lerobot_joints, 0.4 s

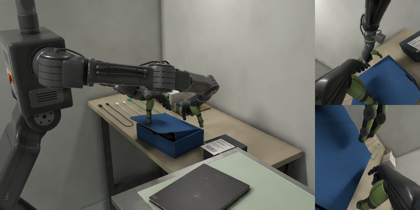R joints 81 22 -108 44 -39 58 78, 604 -127 867, 19 4 -98, -19 98 0, 58, tips 15 -3 124, 15 96 125, 6 44 74, -10 40 66, -22 39 60. L joints 60 -10 -85 92 7 -112 94, 437 -134 945, 25 5 -97, -95 -19 -26, 92, tips 14 7 124, 21 -99 125, 4 -100 126, -12 -100 121, -28 -99 105. Torso joints 461. Base. Camera -165 -1206 1495, 45 81 -38, 87 -50 -3
{"right_j1.pos": 80.8, "right_j2.pos": 21.8, "right_j3.pos": -107.8, "right_j4.pos": 44.5, "right_j5.pos": -39.2, "right_j6.pos": 57.8, "right_j7.pos": 78.0, "right_grip.pos": 60, "right_thumb_x.pos": 14.7, "right_thumb_y.pos": -2.8, "right_thumb_z.pos": 123.9, "right_index_x.pos": 15.4, "right_index_y.pos": 95.8, "right_index_z.pos": 125.4, "right_middle_x.pos": 6.0, "right_middle_y.pos": 43.6, "right_middle_z.pos": 74.3, "right_ring_x.pos": -10.0, "right_ring_y.pos": 39.9, "right_ring_z.pos": 65.7, "right_little_x.pos": -21.6, "right_little_y.pos": 38.9, "right_little_z.pos": 59.6, "left_j1.pos": 59.5, "left_j2.pos": -10.4, "left_j3.pos": -85.1, "left_j4.pos": 92.0, "left_j5.pos": 6.7, "left_j6.pos": -111.7, "left_j7.pos": 93.9, "left_grip.pos": 95, "left_thumb_x.pos": 14.3, "left_thumb_y.pos": 6.9, "left_thumb_z.pos": 124.2, "left_index_x.pos": 21.2, "left_index_y.pos": -99.5, "left_index_z.pos": 125.4, "left_middle_x.pos": 3.9, "left_middle_y.pos": -99.7, "left_middle_z.pos": 125.6, "left_ring_x.pos": -12.4, "left_ring_y.pos": -100.1, "left_ring_z.pos": 121.3, "left_little_x.pos": -27.9, "left_little_y.pos": -99.5, "left_little_z.pos": 104.9, "t1.pos": 461.0, "forward.pos": 0.0, "left.pos": 0.0, "turn_left.pos": 0.0}

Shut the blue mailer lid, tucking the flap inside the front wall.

{"right_j1.pos": 80.3, "right_j2.pos": 21.6, "right_j3.pos": -107.7, "right_j4.pos": 44.1, "right_j5.pos": -39.2, "right_j6.pos": 57.4, "right_j7.pos": 77.5, "right_grip.pos": 60, "right_thumb_x.pos": 14.7, "right_thumb_y.pos": -2.7, "right_thumb_z.pos": 123.9, "right_index_x.pos": 15.4, "right_index_y.pos": 96.0, "right_index_z.pos": 125.4, "right_middle_x.pos": 6.0, "right_middle_y.pos": 43.6, "right_middle_z.pos": 74.4, "right_ring_x.pos": -10.0, "right_ring_y.pos": 39.8, "right_ring_z.pos": 65.6, "right_little_x.pos": -21.4, "right_little_y.pos": 38.8, "right_little_z.pos": 59.6, "left_j1.pos": 60.1, "left_j2.pos": -9.1, "left_j3.pos": -87.6, "left_j4.pos": 88.8, "left_j5.pos": 15.8, "left_j6.pos": -105.9, "left_j7.pos": 97.9, "left_grip.pos": 95, "left_thumb_x.pos": 14.5, "left_thumb_y.pos": 7.1, "left_thumb_z.pos": 123.9, "left_index_x.pos": 21.3, "left_index_y.pos": -99.6, "left_index_z.pos": 125.3, "left_middle_x.pos": 3.9, "left_middle_y.pos": -99.7, "left_middle_z.pos": 125.2, "left_ring_x.pos": -12.5, "left_ring_y.pos": -100.5, "left_ring_z.pos": 121.3, "left_little_x.pos": -27.9, "left_little_y.pos": -100.0, "left_little_z.pos": 104.5, "t1.pos": 461.3, "forward.pos": 0.0, "left.pos": 0.1, "turn_left.pos": 0.0}
